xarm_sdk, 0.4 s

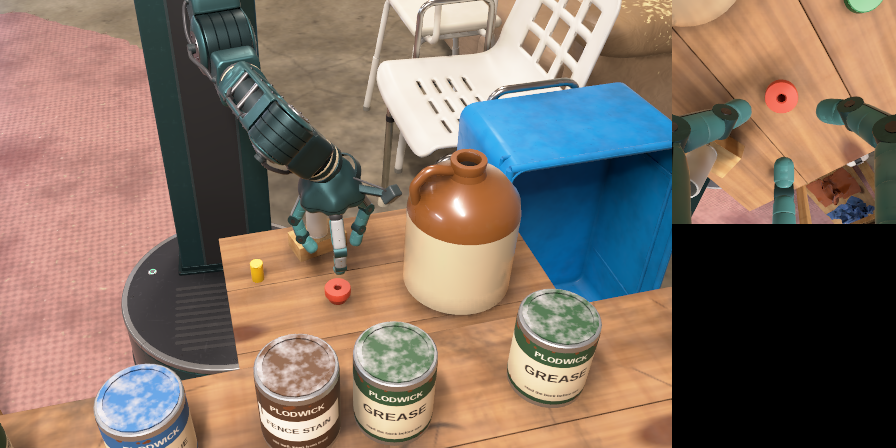R 509 202 788, 4 3 -100, 50 -87 -1, 60, tips 0 -38 153, 33 19 153, -33 19 153. Camera 1323 89 1521, -76 11 -64, 16 99 -2
arm.set_servo_cartesian([509.0, 201.9, 787.9, -179.6, -3.0, 29.7])
arm.set_gripper_position(343)
arm.move_thumb(0.0, -38.3, 152.5)
arm.move_index(33.0, 19.0, 152.6)
arm.move_middle(-33.0, 19.0, 152.6)

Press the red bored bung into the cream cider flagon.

arm.set_servo_cartesian([508.6, 201.3, 756.2, -179.6, -3.0, 29.7])
arm.set_gripper_position(346)
arm.move_thumb(0.0, -39.0, 152.6)
arm.move_index(33.6, 18.8, 152.7)
arm.move_middle(-33.6, 18.8, 152.7)
